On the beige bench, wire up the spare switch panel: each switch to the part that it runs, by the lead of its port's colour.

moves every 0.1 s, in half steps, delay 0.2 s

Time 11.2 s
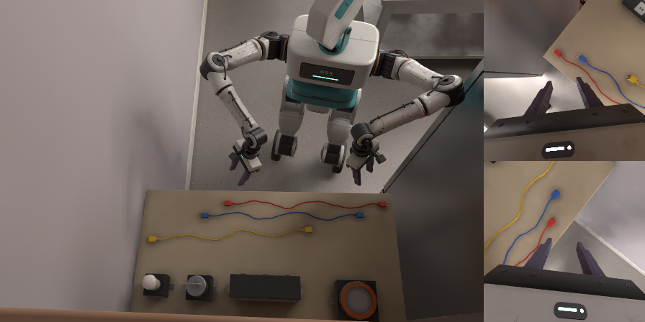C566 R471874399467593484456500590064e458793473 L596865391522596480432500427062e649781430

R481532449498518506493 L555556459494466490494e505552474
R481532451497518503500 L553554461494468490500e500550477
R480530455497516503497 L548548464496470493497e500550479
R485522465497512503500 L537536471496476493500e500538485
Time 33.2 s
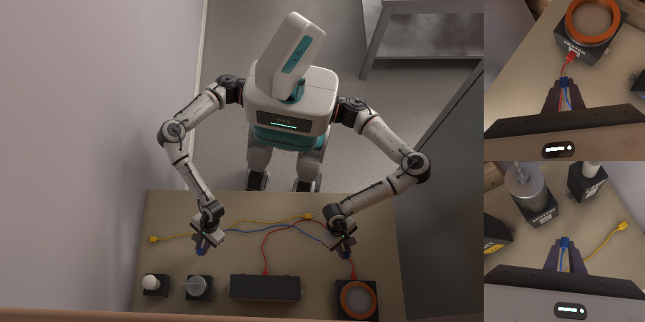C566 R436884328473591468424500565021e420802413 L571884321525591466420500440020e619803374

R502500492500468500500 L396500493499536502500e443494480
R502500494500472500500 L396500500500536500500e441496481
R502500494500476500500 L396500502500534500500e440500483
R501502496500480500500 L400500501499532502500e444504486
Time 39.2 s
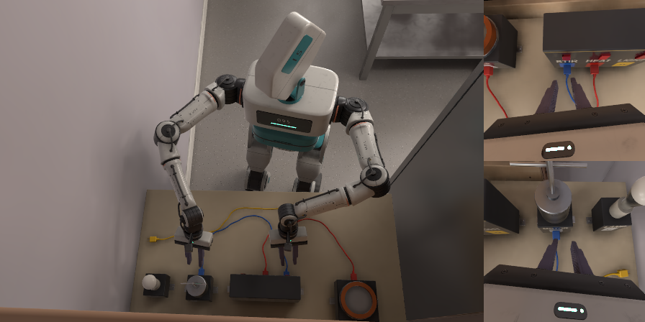C566 R430883318489590458403500525034e415808416 L520883317504590457401499489038e587804365

R450498531499534502500 L517498565500472500500
R447500533499534502504 L517498565500472500504
R448498531500534500500 L517498565500472500500e486484504
R450500531500534500500 L517500565501472498500
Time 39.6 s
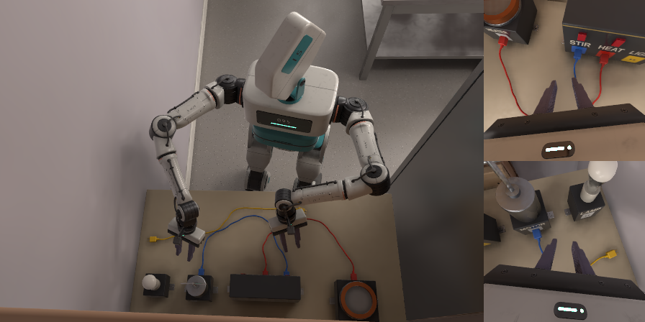C566 R419883325478590461413500549043e411805420 L524883331513590459405499469043e587801366

R450500531499534502500 L517500563502472499500
R450502531499536502500 L517502563502472501500
R450504531499536502500e495494509 L517504563500472500500
R448504531499534502503e496496507 L516506563500472500503
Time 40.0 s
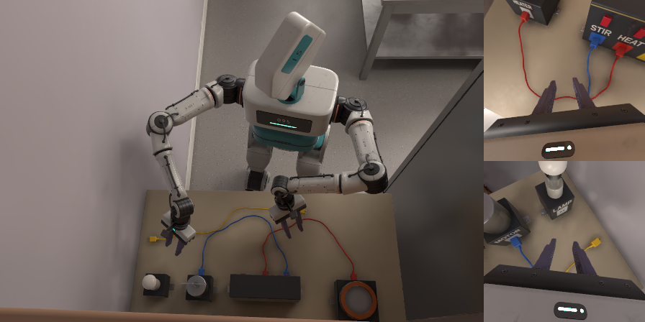C566 R408883332469589468428500570043e409804423 L528882345522590463414500449042e584798366

R447506533499534502500e494500507 L516508563501470498500
R450508531499534502500e492510506 L517510563501470498500
R452510530499534502500e490520506 L516510563500472500500
R456512529500532500500 L515510556500476500500
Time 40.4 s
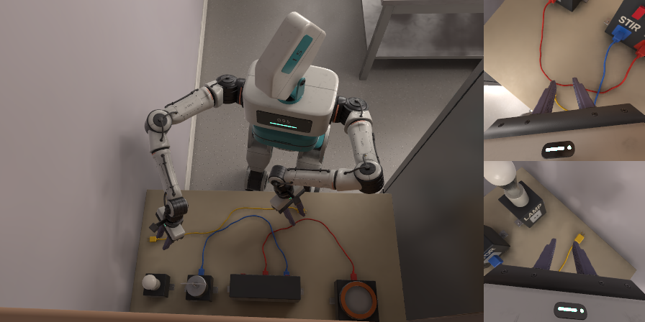C566 R397884339460589477449500586043e408804425 L531884359530590468427500432042e581798366

R465508521500524500500 L513510543502480501500
R475506514499516502500 L508508529502486501500
L504504516
R497500503500502500500
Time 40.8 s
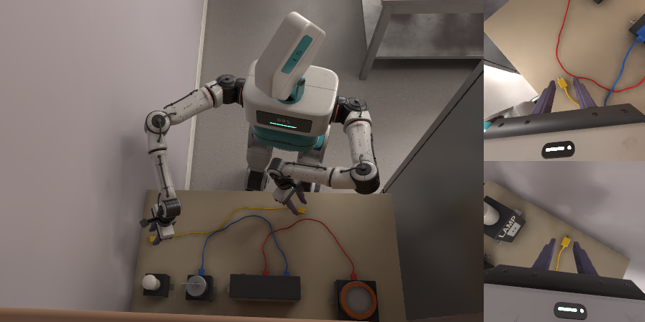C566 R388886344456589485468500595046e406807426 L534886370534590473439499421045e578799366

R500500500
hold
hold
hold
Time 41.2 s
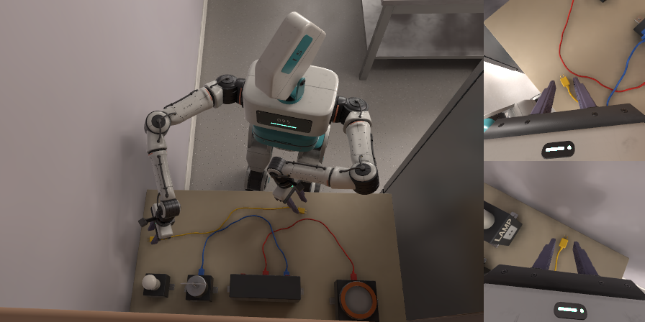C566 R387886345455588486471500596046e406807426 L535886371535590474440500420045e578799366

R496514499500500500492 L503514497500500500493
R493528496500500500491 L505528495500500500492e494510498
R493536496 L505536497
R496536499 L502536499
R498532499 L500532500500500500500
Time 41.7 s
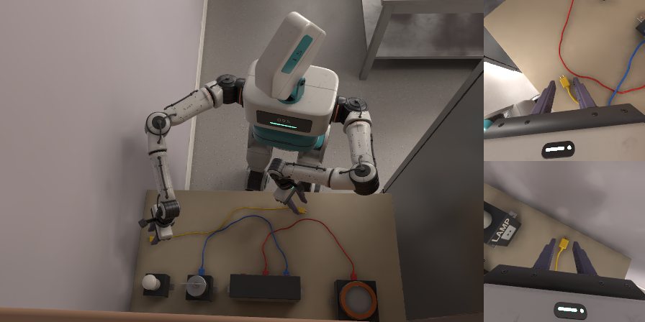C566 R386889344455588486471500596036e406809425 L535889371535590474440500420045e578800366

R500526500 L500526500
L500514500
R502504501 L500504500
hold
